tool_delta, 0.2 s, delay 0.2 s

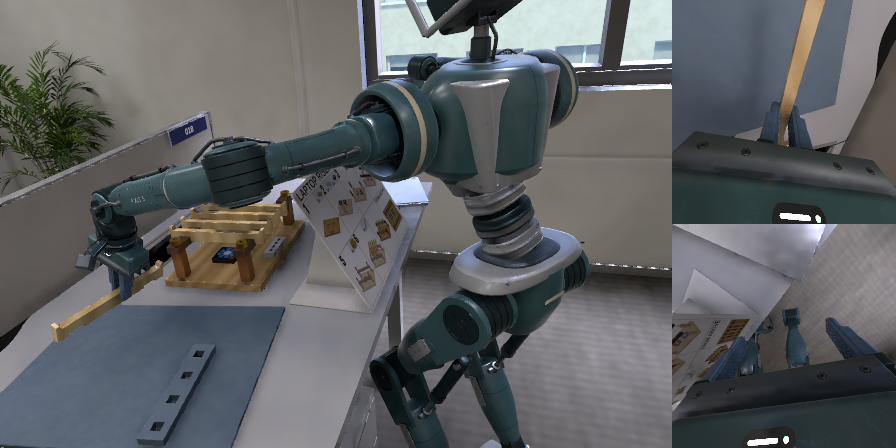R 207 396 1287, 0 100 0, 82 0 57, 110. L -471 491 803, -27 95 14, -83 -30 46, 13. Base. Camera 605, -4 43 90, 100 9 0

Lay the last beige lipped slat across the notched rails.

R500500500 L388516466502488535494 B500500500
